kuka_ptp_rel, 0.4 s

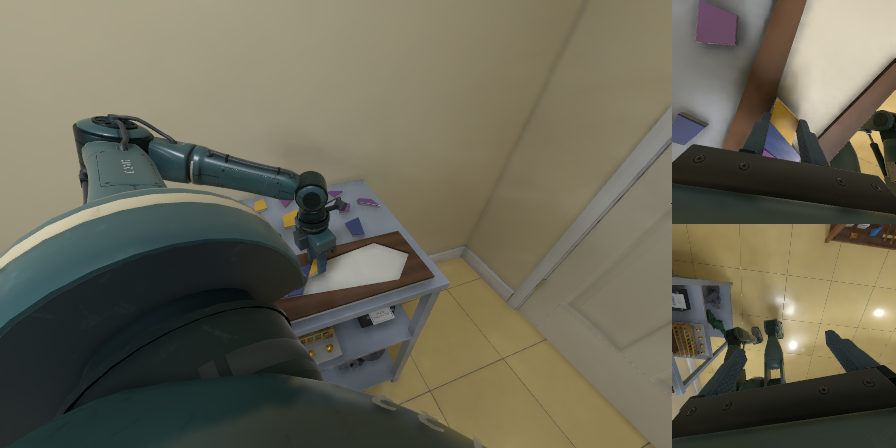R joints -12 125 34 125 -51 85 -133, 320 -266 296, 0 0 -100, 0 -100 0, 110. L joints 53 97 -74 127 81 -71 26, 290 405 45, 0 0 -100, -10 -99 0, 37. Torso joints 324. Base. Head 52 40. Camera 82 67 501, 48 60 -64, 78 -62 0

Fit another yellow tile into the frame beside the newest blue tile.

L: PTP_REL {A1 -0.80, A2 -0.70, A3 -0.69, A4 -0.63, A5 -1.06, A6 1.09, A7 0.28}
L: GRIP(26.9)
